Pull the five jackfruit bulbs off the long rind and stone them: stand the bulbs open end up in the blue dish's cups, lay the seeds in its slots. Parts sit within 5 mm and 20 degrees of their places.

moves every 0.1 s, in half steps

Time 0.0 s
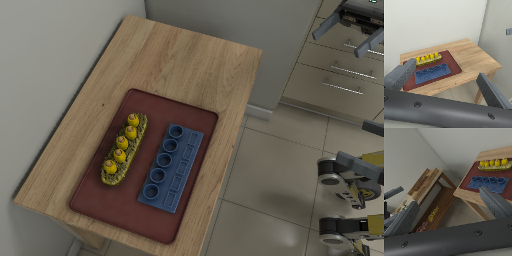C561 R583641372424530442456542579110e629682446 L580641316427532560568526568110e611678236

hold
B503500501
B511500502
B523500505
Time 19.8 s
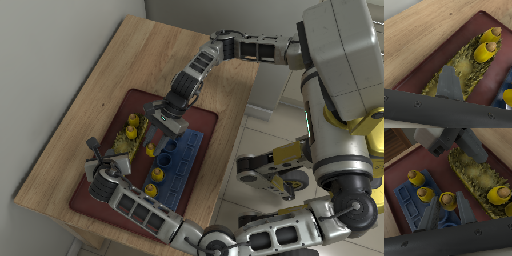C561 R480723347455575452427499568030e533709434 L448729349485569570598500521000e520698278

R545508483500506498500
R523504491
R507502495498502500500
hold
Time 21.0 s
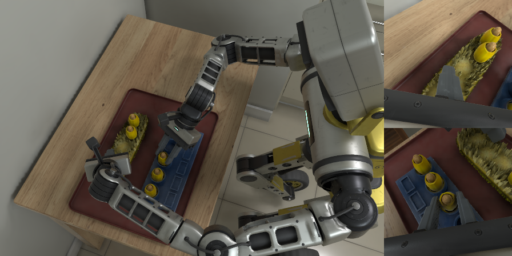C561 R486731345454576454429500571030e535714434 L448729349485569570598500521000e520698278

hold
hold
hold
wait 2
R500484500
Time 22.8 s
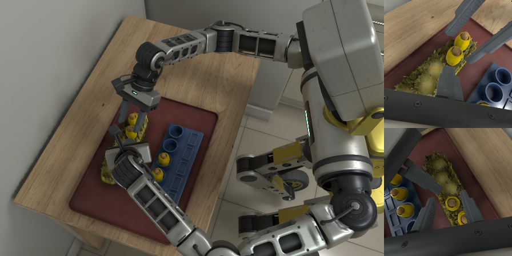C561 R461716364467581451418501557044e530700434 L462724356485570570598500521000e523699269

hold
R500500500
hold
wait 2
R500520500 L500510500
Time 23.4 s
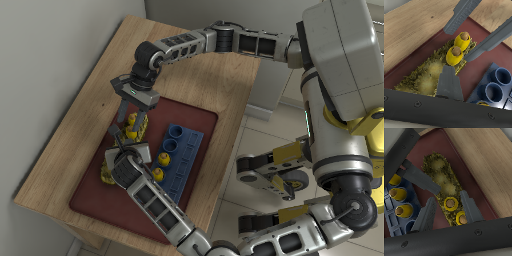C561 R461716364466580451418500557044e530700434 L462724356485570570598500521000e523699269

R500538500 L502518500
R500544500 L502522500
R502538500 L500516500
R500528502 L500512500
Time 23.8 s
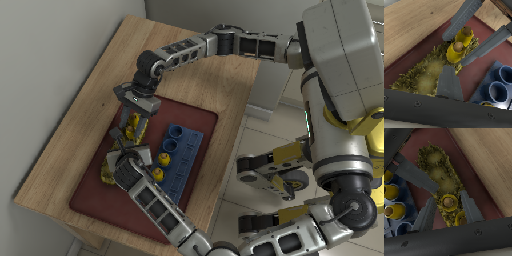C561 R461725364466581451418500557044e532704435 L462728356485569570598500521000e523701269

R500518502 L500510500
R500510500
hold
hold
R500500500500500500479
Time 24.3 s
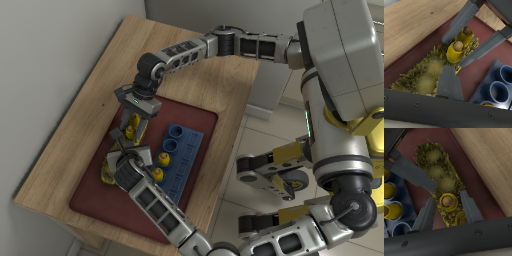C561 R461727364466581451418500557044e532705435 L462728356485569571598501521000e523701269

hold
hold
hold
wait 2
R498484500500500500490
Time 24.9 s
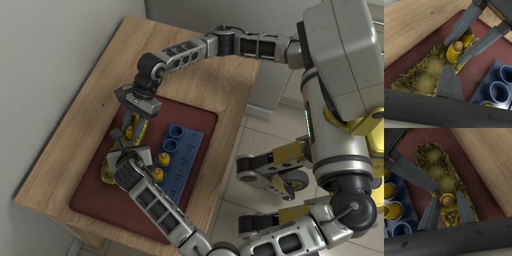C561 R461727364466581451418500557031e532705435 L462728356485569571598500521000e523701269

R500470500
R506458499
R517468498500504500500
R546486487500510500500
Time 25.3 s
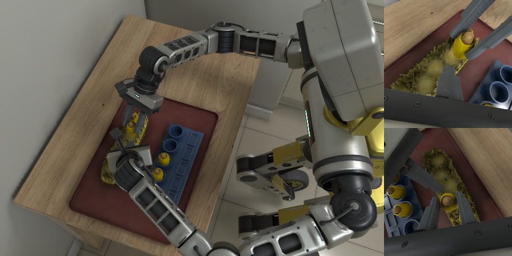C561 R464719363465580452419500559030e532702436 L462728356485569571598500521000e523701269

R578508478500514500500
R598520474500516500500
R600520475500516500500
R583516477500512498500
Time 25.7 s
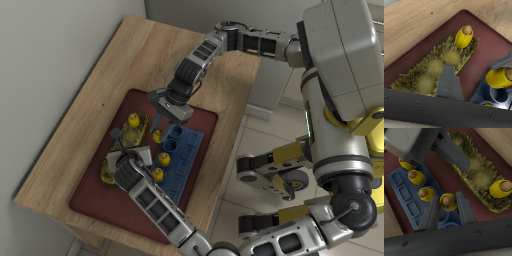C561 R484723358459580457427499568030e536706441 L462728356485569571598501521000e523701269

R559514484500510498500
R530508492
hold
hold
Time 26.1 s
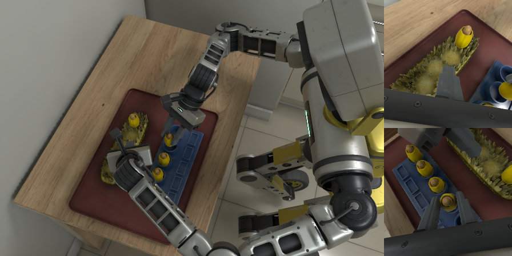C561 R490724357458580458429500571030e537708442 L462728356485569571598501521000e523701269

hold
R498514498
R498526498
R500530498
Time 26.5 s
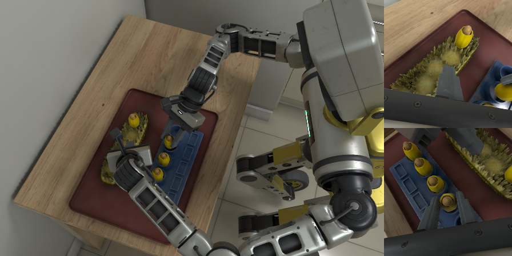C561 R490727356458580458429500571030e538709442 L462728356485569571598501521000e523701269

R500528500
R500520500
R500514502500500500514
hold
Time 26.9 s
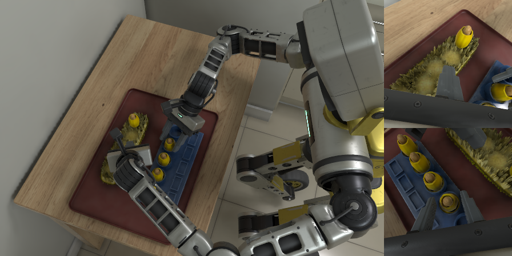C561 R490731357458580458429500570044e539711443 L462728356485569571598501521000e523701269

hold
R498500500
hold
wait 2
R500484500
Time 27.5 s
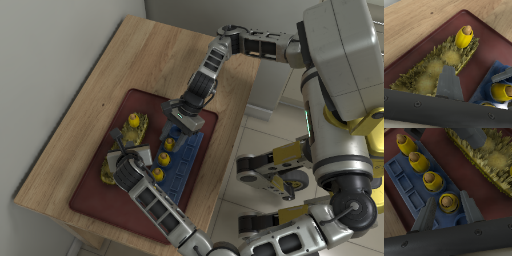C561 R490731356458580458429500570044e539711443 L462728356485569571598501521000e523701269

R500464500
R498440500
R493430505
R474448517498496500500
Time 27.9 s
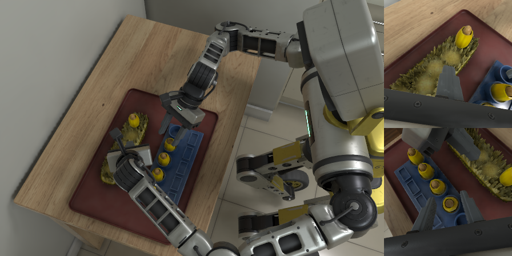C561 R489720357458580458429500570044e536706441 L462728356485569571598501521000e523701269

R452472531498490502500
R435490545498488502500
R423496551495486503500
R419500554495486503500
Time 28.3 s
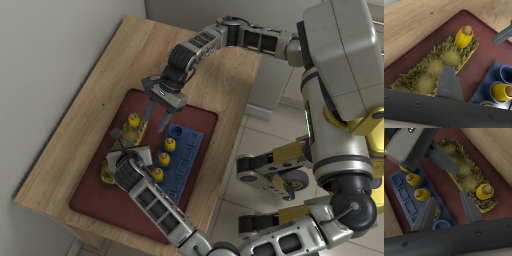C561 R476716365461579453423500564044e537703444 L462728356485569571598501521000e523701269

R423502553497486503500
R440500540497490503500
R460500526498494502500
R479500514
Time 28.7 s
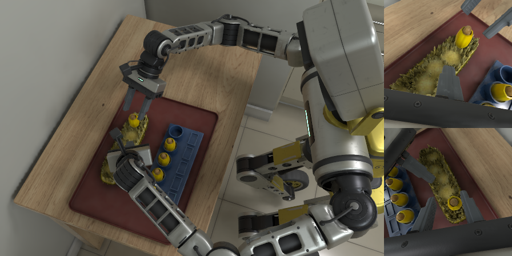C561 R463716374464577447418501557044e536702443 L462728356485569571598501521000e523701269

hold
hold
hold
R500522500
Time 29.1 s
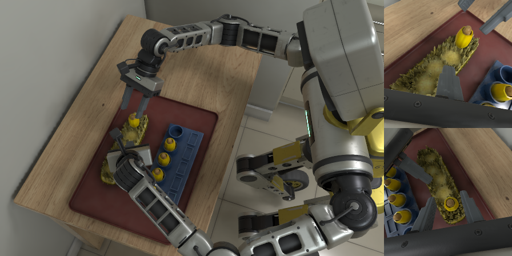C561 R463716375464577448418501558044e536702443 L462728356485569571598501521000e523701269

R500540500
R500546500
R500538500502500502500
R500530502
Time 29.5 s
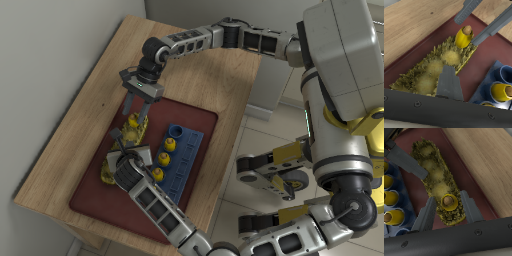C561 R463724375463577448418500558044e538706444 L462728356485569571598501521000e523701269

R500518500
R500510500
hold
hold
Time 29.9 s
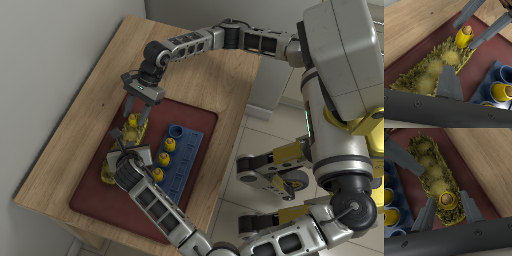C561 R463727375463577448418499558044e538707444 L462728356485569571598501521000e523701269

R498500500498500500479
hold
hold
hold
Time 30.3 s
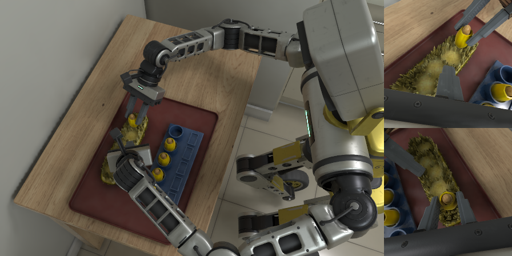C561 R463727375463577448418500558030e538707444 L462728356485569571598501521000e523701269

hold
hold
R500488500500500500490
R500476500
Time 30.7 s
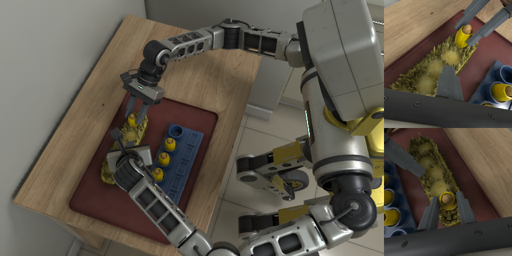C561 R462725375463577448418500558030e538707444 L462728356485569571598500521000e523701269

R502460498
R509464498
R530478494500504498500
R553500491500508498500e520512521
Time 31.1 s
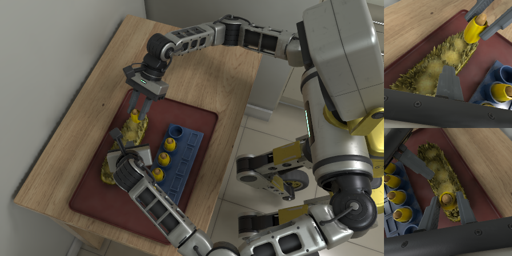C561 R467719374462577449420500559030e538704445 L462728356485569571598501521000e523701269

R575512486500512500500e532522530
R588516482500514500500
R592516483500514500500
R589516485500514498500
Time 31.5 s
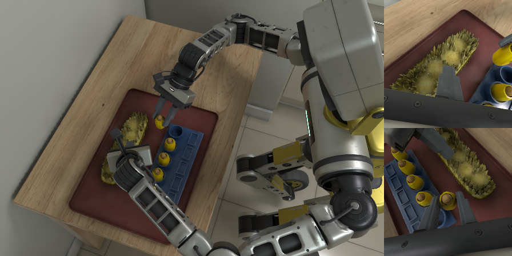C561 R486722371456577453426499568030e545708452 L462728356485569571598501521000e523701269

R570512487500510498500
R547510492500506498500
R522506494
hold
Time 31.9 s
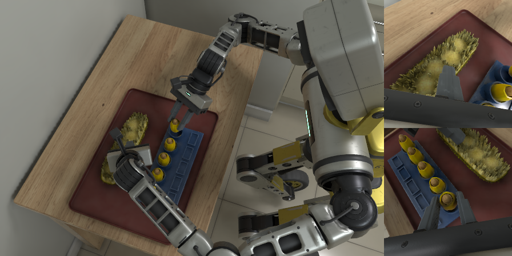C561 R495724369455577455429500571030e548710454 L462728356485569571598501521000e523701269

hold
hold
R500514500
R500526500
R500530500
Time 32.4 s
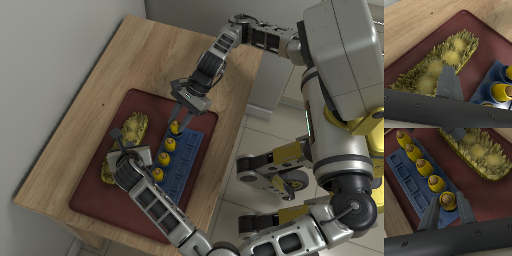C561 R495727369455577455429500570030e549711454 L462728356485569571598501521000e523701269

R500526500
R500520502
R500514500500500500514
R500508500
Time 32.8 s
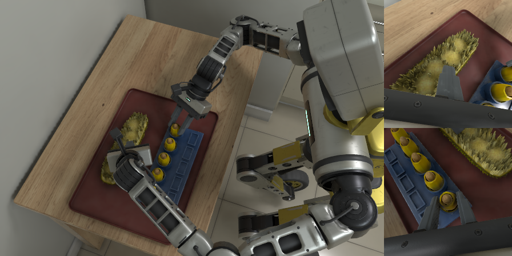C561 R495731369455577455429500570035e550713454 L462728356485569571598501521000e523701269

hold
hold
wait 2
R498482500
R498460502500502500500 L500500498
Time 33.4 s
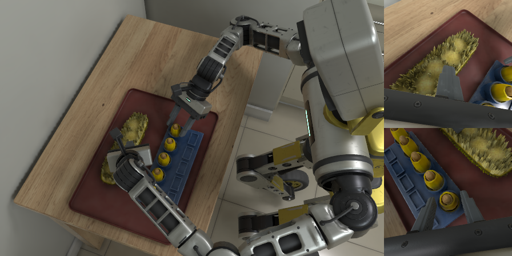C561 R495730369455577455429500570044e550712454 L462728356485569571598501521000e523701269

R495442505500504500500 L501478496
R489432512500506500500 L504452491500500498528
R473436529500516502500 L515448470502502500500
R455446548500526502500 L526466444502506500500
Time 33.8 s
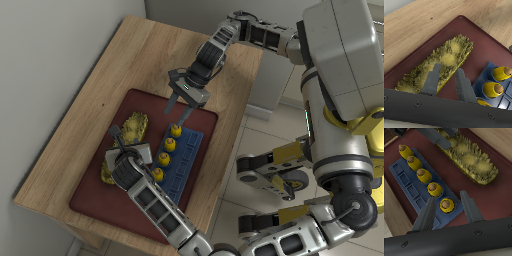C561 R492717372452577458434500575044e546706454 L463721353485569571598500520028e524698266

R444450560500532502500 L533484423504508501500
R439448565498534502540 L539496412506510499500
R439448566498536502540 L544506409506512499500
R440448567499536504540 L544512409504512501500
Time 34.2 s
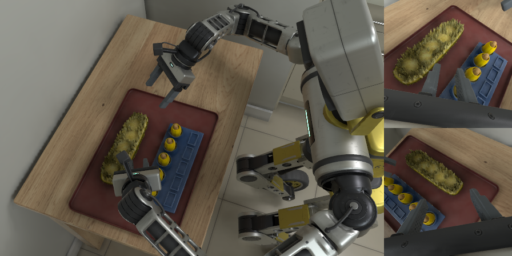C561 R479706386442576470455500589084e545700454 L472719335490566574599500513028e532700251

R443448565499536504526 L539514416504510501500
R444452561500534502500 L534514428504508499500
R457462548500526502500 L522508454502506498500
R470474532500518502500 L511502478
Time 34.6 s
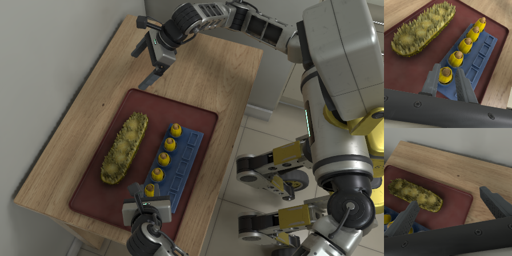C561 R467695398435575484477500597110e542695453 L479721320494564576600500508028e542701240

R486488519 L503502495500502500500
hold
R500500500 L498500500
hold
hold
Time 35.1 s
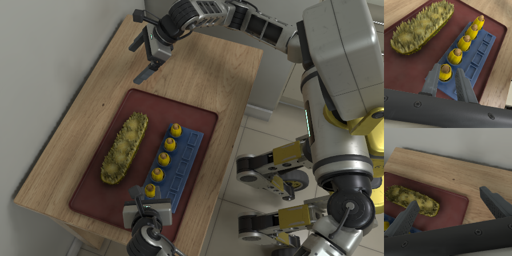C561 R466694401434574487481500598110e541694453 L479721319495564576600500507028e542702240

hold
hold
R500500498
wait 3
L498508510
L498514518
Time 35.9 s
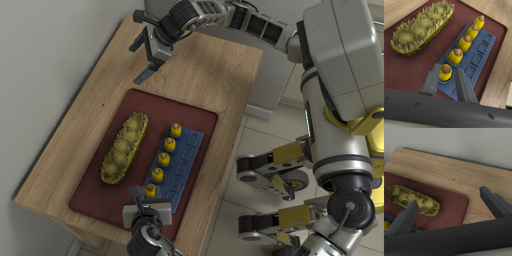C561 R466694400434574487480500598110e541694453 L479722320495564576600500507028e542702240

L498516520
L498514518
L499510512
L498508508
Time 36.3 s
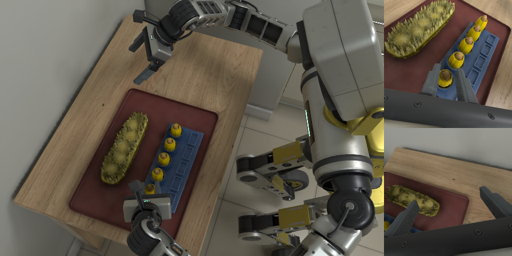C561 R466694400434574487480500598110e541694453 L479725323495564576600500507028e541703242

L499504504
hold
L500500500500502500481
hold
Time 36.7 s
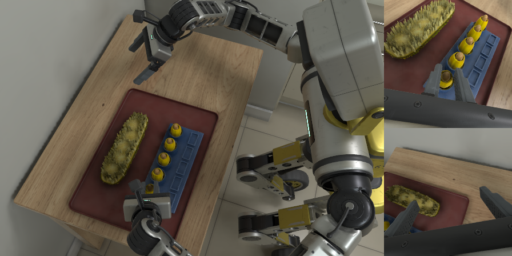C561 R466694400434574487480500598110e541694453 L478725324495564576600500507012e540703243

hold
hold
L500500500500500500497
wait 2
L500482500
L502464500
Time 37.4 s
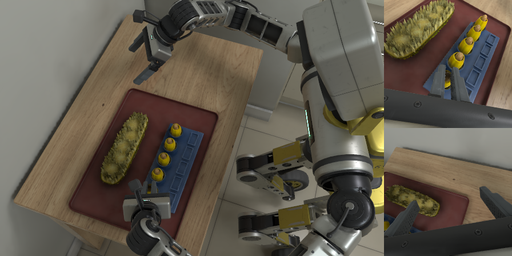C561 R466694400434574487480500598110e541694453 L478724324495564576600500506011e540703243

L502460500
L504470499496502501500
L515484495485504503500
L528496492475508503500
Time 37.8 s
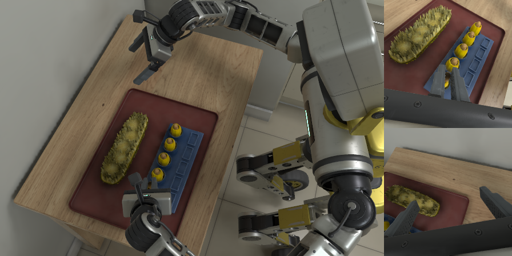C561 R466694400434574487480500598110e541694453 L480718323496568573600501505011e539699243

L533502489467512503500e495466497
L537504488464512505500
L540502486464512506500
L538506486462514506500
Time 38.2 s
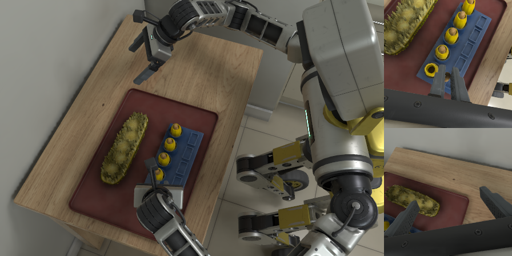C561 R466694400434574487480500598110e541694453 L488718321499584554600505495011e538693242

L526512491462514504500
L515518497462514504500
L508522500462514504500
L504526501464512505500
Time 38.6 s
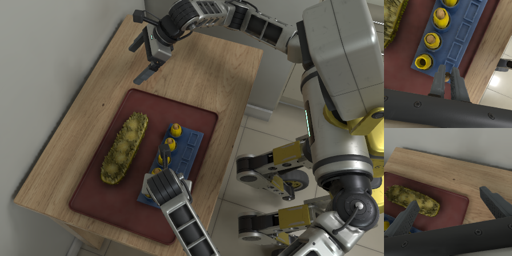C561 R466694400434574487480500598110e541694453 L492722320500596528598505483011e533688248

L502528500464512506500
L502526500462512506500
L502526500462514504500
L502526500464512505500
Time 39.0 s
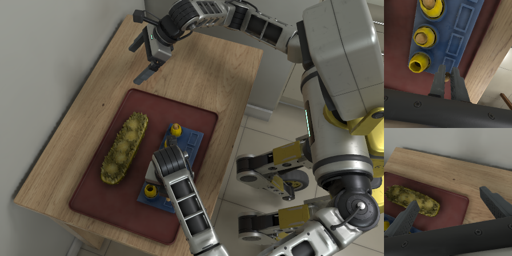C561 R466694400434574487481500598110e541694453 L493728320497600501596503473011e527686256

L502522500471510504500e483480533
Re500498500 L500516500479508504500e488472526
L500508500487504503500e496478511
L500504500496502501500e496494507
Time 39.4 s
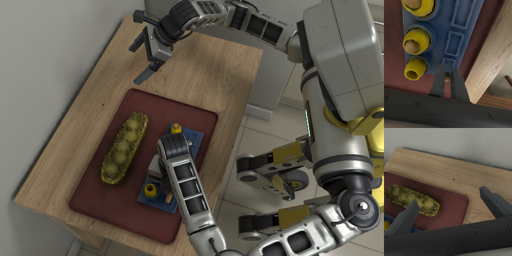C561 R466694400434574487480500598110e541694453 L493731320494598484595500467011e524681262

hold
hold
L502512500
L502518500
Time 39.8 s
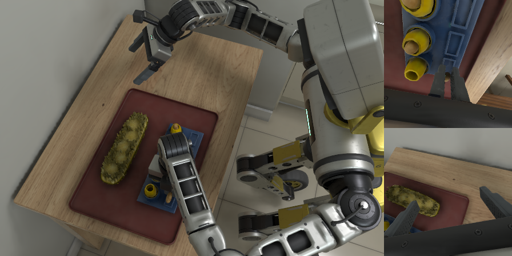C561 R466694400434574487480500598110e542693453 L493732320494598484594500467011e524682262

L502520498500498500500
L500518500
L500514500
L500508500500500500511
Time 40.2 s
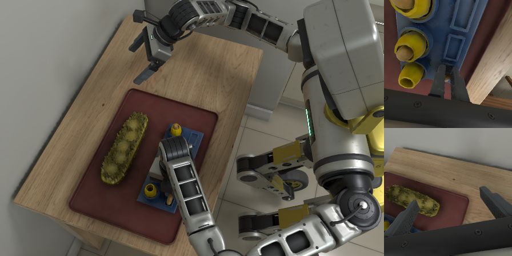C561 R466694400434574487480500598110e542693453 L493736320494598484595500468011e524684262

L500504500
hold
hold
hold
hold
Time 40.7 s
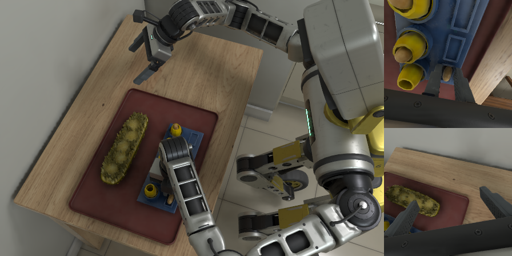C561 R466694400434574487480500598110e542693453 L493736320494598483595500468022e524684262

L500488500502500498500
L500474500504498499506
L500458500515494499500
L500450502525492497500
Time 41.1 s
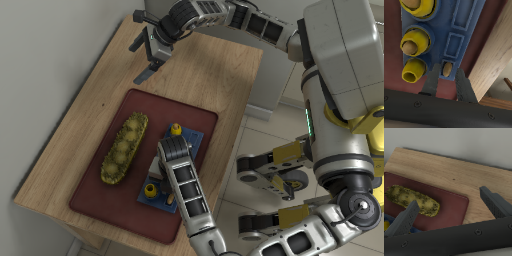C561 R466694400434574487480500598110e542693453 L493731320495599488595501470028e525682260

L498452502534490495500
L498462502536488495500
L494476507536486495500
L489490512536486494500
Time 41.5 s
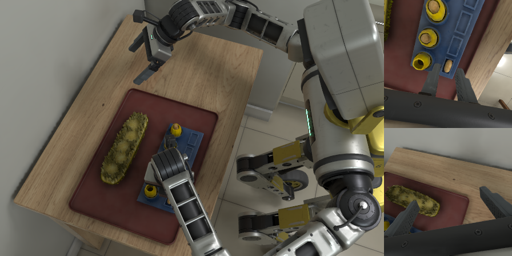C561 R466694400434574487480500598110e542693453 L492723321498599514598505479028e529683252

L484498517538488494500
L484498519538488496500
L484496519538486496500
L484496519538486494500
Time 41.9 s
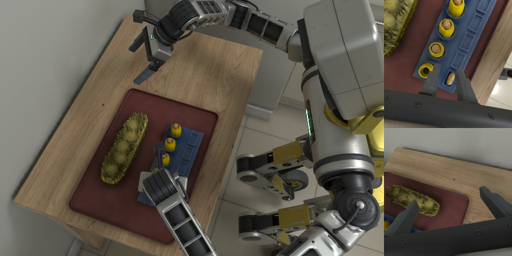C561 R466694400434574487480500598110e542693453 L489722324499591541599505490028e533689247

L484498519536488494500
L484498519536488495500
L484498519538486496500
L484498519536488495500
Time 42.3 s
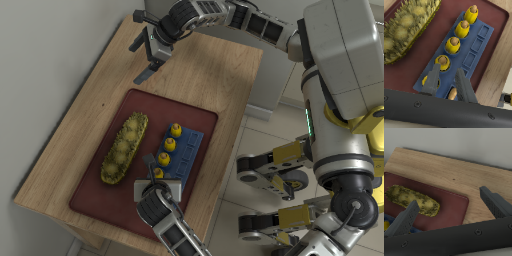C561 R466694400434574487480500598110e542693453 L485722329497577564600503501028e537695244

L486498515531490497500
L489498512523492497500
L495500505513494499500
hold
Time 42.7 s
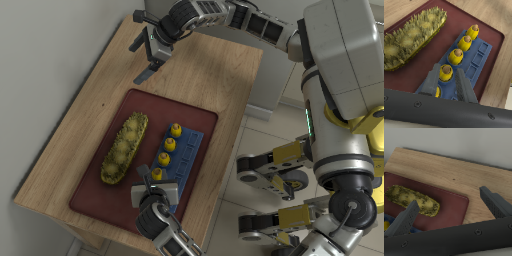C561 R466694400434574487480500598110e542693453 L483721331494564576600500508028e540700242

L500500500
hold
L500500502
L500508508500502500500
L501514516
